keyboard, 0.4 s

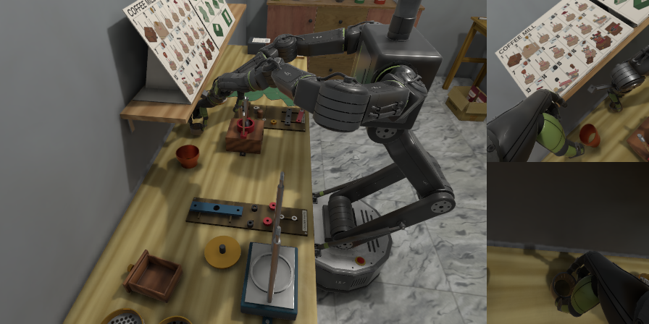R -200 717 1050, -18 95 -26, -83 0 56, 32, tips 15 14 124, 15 78 125, 7 45 62, -10 42 56, -22 41 51. L -65 488 857, -38 91 16, 84 41 -36, 54, tips 15 0 125, 15 -94 125, 6 -44 74, -10 -40 66, -22 -39 60. Base. Camera 760, 0 66 75, 100 0 0

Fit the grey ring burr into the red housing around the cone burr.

R> d60 r39 w16 e9 x15
